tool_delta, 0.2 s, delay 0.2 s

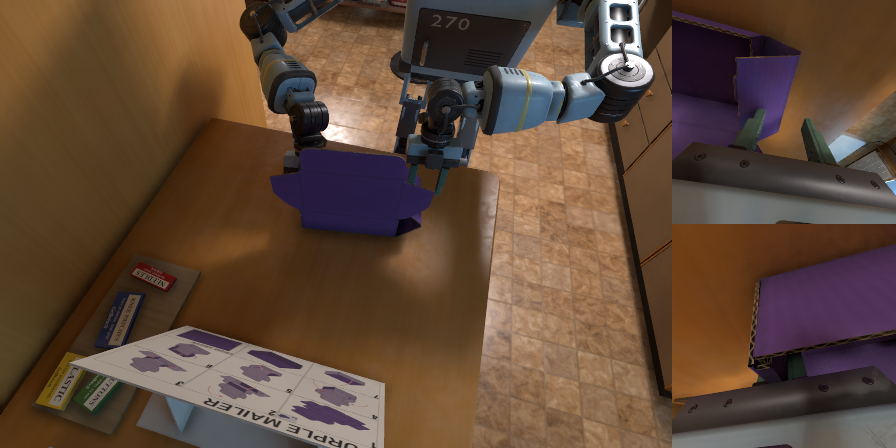R -68 763 601, -5 89 -46, 99 0 -11, 9. L 210 677 574, -3 97 -25, 99 0 -12, 51. Base. Camera 1544, 1 82 57, 100 -1 0

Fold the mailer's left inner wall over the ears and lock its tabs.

R504499510500499499498 L497444504501480500501 B500500500
